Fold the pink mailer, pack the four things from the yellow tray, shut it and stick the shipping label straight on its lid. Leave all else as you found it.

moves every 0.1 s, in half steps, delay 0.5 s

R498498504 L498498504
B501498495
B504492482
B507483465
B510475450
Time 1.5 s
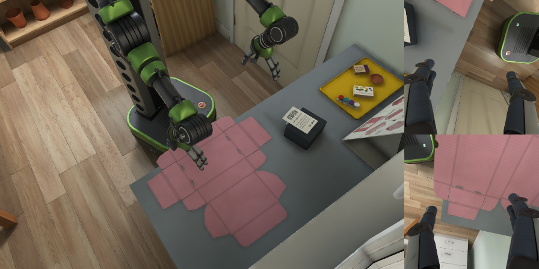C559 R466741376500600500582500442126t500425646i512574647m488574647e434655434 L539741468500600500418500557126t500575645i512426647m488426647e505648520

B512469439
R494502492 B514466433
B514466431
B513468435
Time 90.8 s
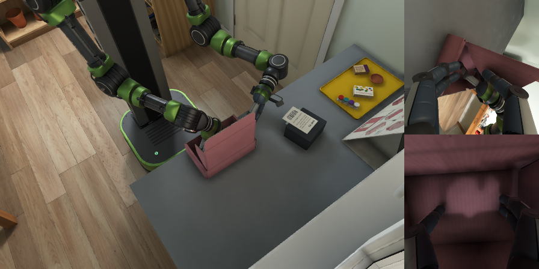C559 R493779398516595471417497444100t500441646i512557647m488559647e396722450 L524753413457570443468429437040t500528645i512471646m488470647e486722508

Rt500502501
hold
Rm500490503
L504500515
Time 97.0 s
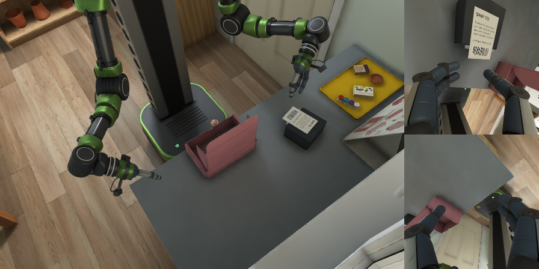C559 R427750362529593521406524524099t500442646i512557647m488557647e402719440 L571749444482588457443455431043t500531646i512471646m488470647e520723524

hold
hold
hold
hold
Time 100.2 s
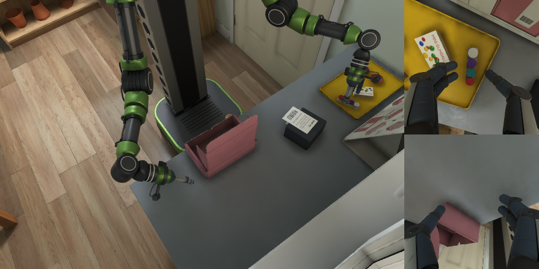C559 R453768363529593521405524522099t500442646i512557647m488557647e423717442 L632771450514598489438500422048t500533646i512467647m488468647e563710516

Lt500494500i500505500m500506500
Lt500494500i500505500m500506500
Lt500494500i500505500m500506500
Lt500494500i500505500m500506500
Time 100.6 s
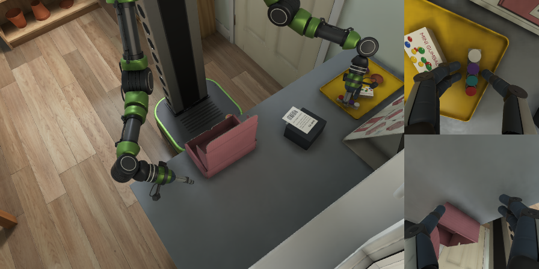C559 R454768363529593521405524522099t500442646i512557647m488557647e423717442 L633778450514598489437500422037t500527646i512472647m488474647e564708515

Lt500494500i500505500m500505500
Lt500494500i500505500m500505500
Lt500497498i500502499m500502499
L496500501t500495497i500504498m500504498
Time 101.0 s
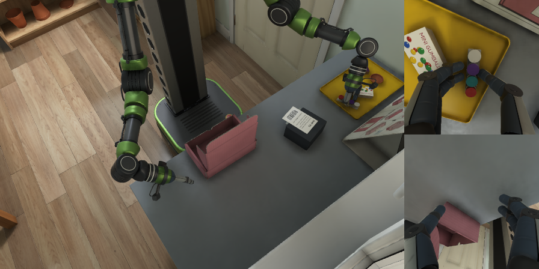C559 R453768363529593521405524522099t500442646i512557647m488557647e423717442 L633778450514598489437500422024t500520646i512478647m488480647e564708515

L490488503498502501500t500492496i500507497m500507497
L478470505t500491497
L451448507501504502500t500494498i500505498m500504499
L418434508503508503500t500495498
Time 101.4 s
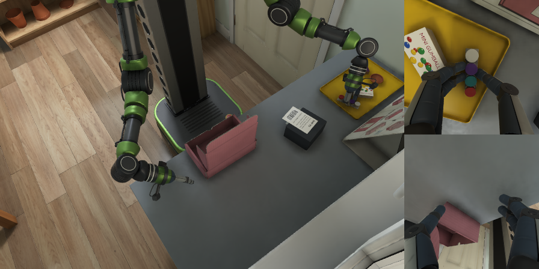C559 R453768363529593521405524522099t500442646i512557647m488557647e423717442 L633778450514598489437501422015t500515647i512482647m488483647e565708515

L383430510503510503500i500506498
L356434509504512505500t500494498m500505499
L339444507504512505500t500493497i500507498
L332450502504512505500t500492497i500508498m500506498
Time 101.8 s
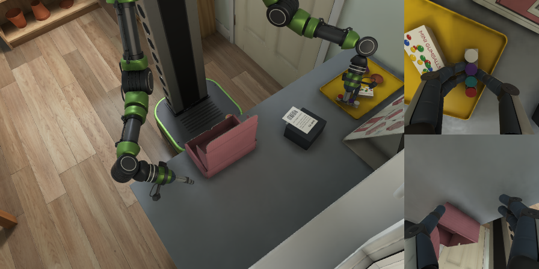C559 R454768363529593521405524522099t500442646i512557647m488557647e423717442 L631776450513598489437500423014t500514645i512482647m488484646e563709516

L328458498504512505500
L329462492504512505500
L328466488503512503500
L330470484503512503500
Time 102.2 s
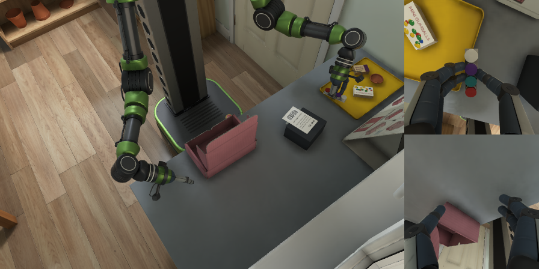C559 R453768363529593521405524522099t500442646i512557647m488557647e423717442 L613766451512599490433500426014t500514645i512482646m488484646e551717520

L330472478503512503500
L331474472501512504500
L331478464500512503500
L333480457500510503500
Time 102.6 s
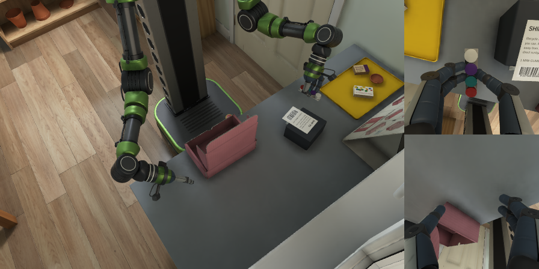C559 R453768363529593521405524522099t500442646i512557647m488557647e423717442 L586759450509599491428501431013t500514645i512482647m488485646e536723527

L334484448498510501500
L338484440498510501500
L341488432498510501500
L346490423497508500500
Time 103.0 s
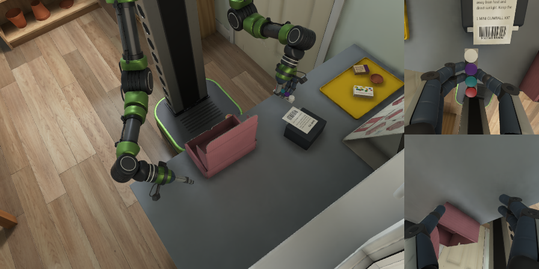C559 R453768363529593521405524522099t500442646i512557647m488557647e423717442 L559755446508599492424501435013t500514645i512482647m488485646e526726532

L350494412496508501500
L357498401494508500500
L366504390494508500500
L376510380493506498500
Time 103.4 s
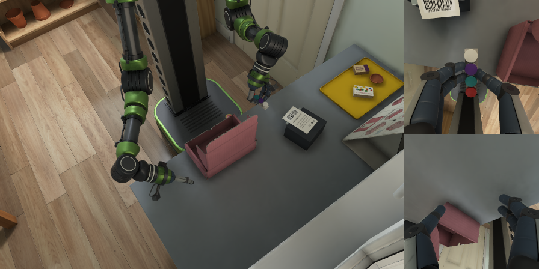C559 R453768363529593521405524522099t500442646i512557647m488557647e423717442 L533752438508599492420501440013t500514645i512482647m488485646e521726532

L393524373493504498500
L412538376493504498500
L442548405
L470548442494502500500
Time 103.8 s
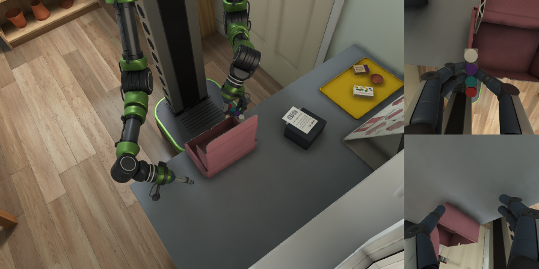C559 R453768363529593521405524522099t500442646i512557647m488557647e423717442 L509752423508599490418501443013t500514645i512482647m488485646e518724522

L491534474
hold
L502506499t500496499i500506498m500504499
hold
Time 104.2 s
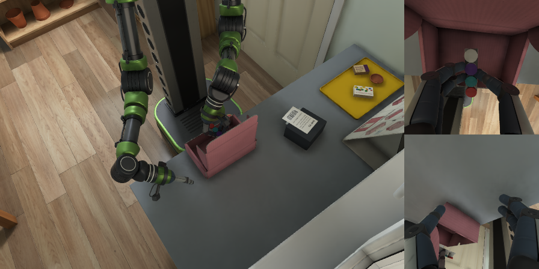C559 R453768363529593521405524522099t500442646i512557647m488557647e423717442 L492756403509599487416501446013t500514645i512482647m488485646e512718506

hold
hold
hold
hold
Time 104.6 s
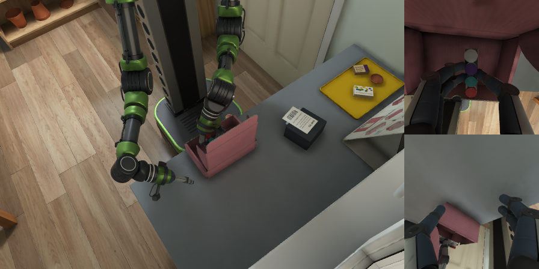C559 R453768363529593521405524522099t500442646i512557647m488557647e423717442 L490761398509599486416500446013t500514645i512482647m488485646e511716501

L503496503
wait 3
L498524501
L498554501
L498584501
L500594503
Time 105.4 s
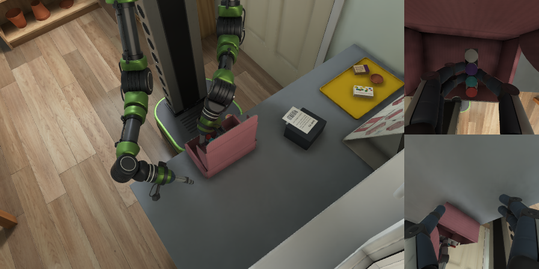C559 R453768363529593521405524522099t500442646i512557647m488557647e423717442 L490762398509598485416500446014t500514645i512482646m488485646e511716501

L500576503
L500550503t500494498i500507498
Lt500493497m500505498
Lt500495498i500506498m500503499
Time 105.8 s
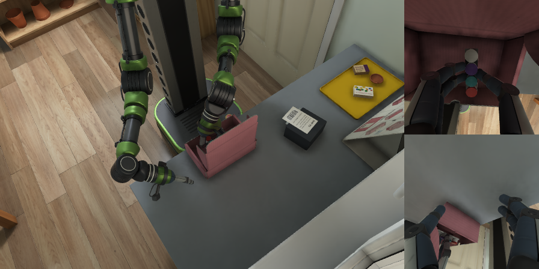C559 R453768363529593521405524522099t500442646i512557647m488557647e423717442 L490766397509598485416500446014t500514645i512482646m488485646e511716501

hold
hold
Lt500497499i500503499m500502499
Lt500499500i500500501m500501500
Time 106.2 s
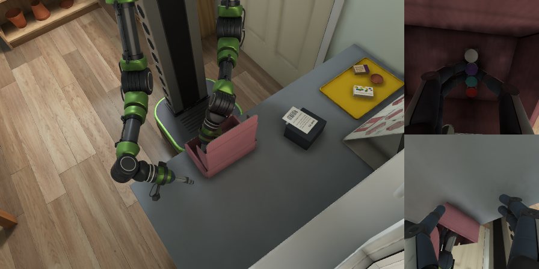C559 R453768363529593521405524522099t500442646i512557647m488557647e423717442 L490778397509599486416500446014t500514645i512482646m488485646e511716501

Lt500501500i500498500m500498500
Lt500503500i500497500m500497500
Lt500504500i500496500m500496500
Lt500510500i500493500m500492500
Lt500517500i500485500m500484500
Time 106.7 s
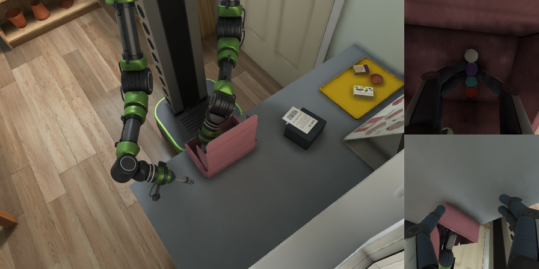C559 R453768363529593521405524522099t500442646i512557647m488557647e423717442 L490779397509598485416500446014t500515645i512482646m488485646e511716501

Lt500523500i500479500m500473500
Lt500526500i500474500m500464498
Lt500521499i500480499m500464496
Lt500513499i500489499m500474496
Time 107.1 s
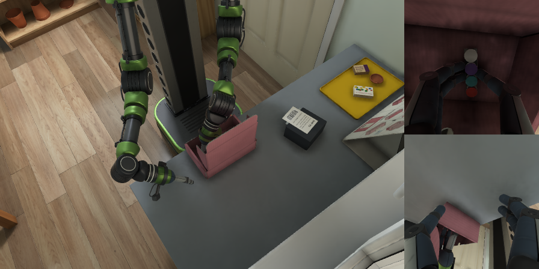C559 R453768363529593521405524522099t500442646i512557647m488557647e423717442 L490779397509598485416500446018t500517646i512480647m488483646e511716501

Lm500497500
Lt500502500m500509503
Lm500511503
L500490503
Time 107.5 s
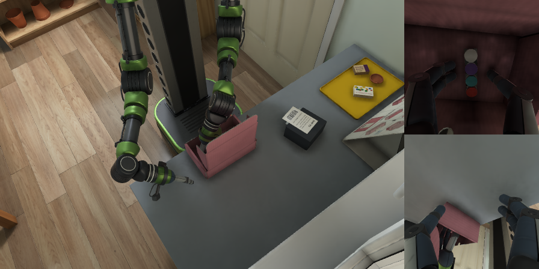C559 R453768363529593521405524522099t500442646i512557647m488557647e423717442 L490779397509598485416500446056t500537646i512462647m488464647e511716501

L501474504
L505448509502502496500m500502500
L510420518504506489500
L528402539509516479500
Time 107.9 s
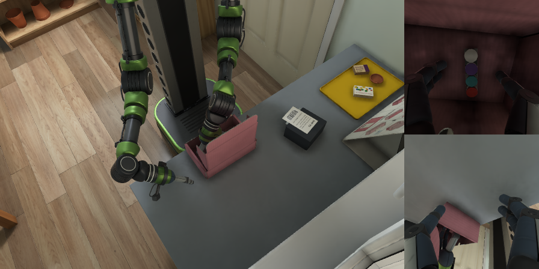C559 R453768363529593521405524522099t500442646i512557647m488557647e423717442 L490779397509598485416500446092t500554645i512448647m488440645e511716501

L552398568513526466500
L580412592518536456500
L600434607519546451500
L615456610517552449500
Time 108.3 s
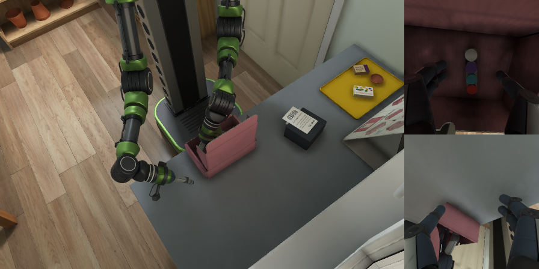C559 R453768363529593521405524522099t500442646i512557647m488557647e423717442 L490776398510598485416500446090t500554645i512448647m488447647e511716501

L624476610516556450500
L631488607513558453500
L636498603510562455500
L640504599507564458500
